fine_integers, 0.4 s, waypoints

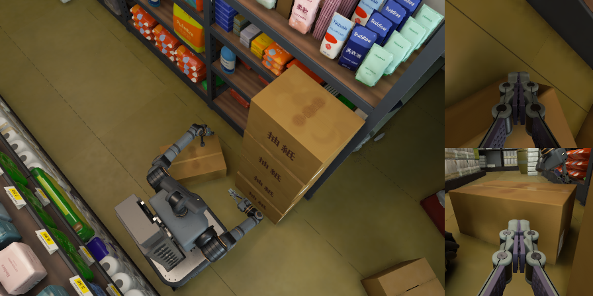R 410 39 193, -7 100 1, 100 7 -6, 0. L 580 447 166, 52 -2 -85, 60 -70 39, 0. Camera -51 -390 2277, 27 31 -91, 77 -63 1
40954,3929,19267,-11797,-11947,-11187,0,57983,44671,16562,26052,10790,7236,0

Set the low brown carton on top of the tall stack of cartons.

40995,3910,19233,-11799,-11950,-11185,0,57638,38266,16182,26432,8902,6820,34
